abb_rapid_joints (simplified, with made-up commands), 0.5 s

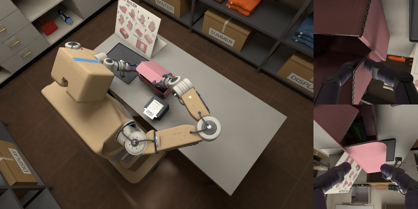R joints 102 43 -90 120 -45 7 8, 384 -58 212, 16 71 -69, -97 23 2, 47, tips 0 -32 146, 0 31 146. L joints 47 55 -74 136 -14 -54 5, 416 142 103, 73 -44 -52, 35 90 -26, 0, tips 0 5 144, 0 -8 147. Torso joints 458. Base. Camera 15 -493 1125, 24 34 -91, 68 -73 -9
T_ROB_R: MoveAbsJ [101.7,43.4,-90.0,120.5,-45.3,7.1,7.9], v10, fine, tool0;
T_ROB_R: g_MoveTo 46.6;
T_ROB_R: Set_thumb [0.0,-31.7,146.2];
T_ROB_R: Set_index [0.0,31.5,146.4];
T_ROB_L: MoveAbsJ [47.4,55.0,-73.7,136.4,-14.0,-54.1,5.5], v10, fine, tool0;
T_ROB_L: g_MoveTo 0.0;
T_ROB_L: Set_thumb [0.0,4.7,143.7];
T_ROB_L: Set_index [0.0,-8.0,147.1];
Set_torso [457.8];
Set_base [0.0,0.0,0.0];

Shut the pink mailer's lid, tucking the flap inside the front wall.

T_ROB_R: MoveAbsJ [100.4,19.5,-92.5,95.4,-40.9,17.4,-0.8], v300, fine, tool0;
T_ROB_R: g_MoveTo 47.0;
T_ROB_R: Set_thumb [0.0,-32.4,145.6];
T_ROB_R: Set_index [0.0,32.0,146.4];
T_ROB_L: MoveAbsJ [47.8,54.9,-73.9,136.1,-14.8,-53.7,6.1], v10, fine, tool0;
T_ROB_L: Set_thumb [0.0,-10.3,136.7];
T_ROB_L: Set_index [0.0,28.0,121.1];
Set_base [0.0,-0.1,0.0];
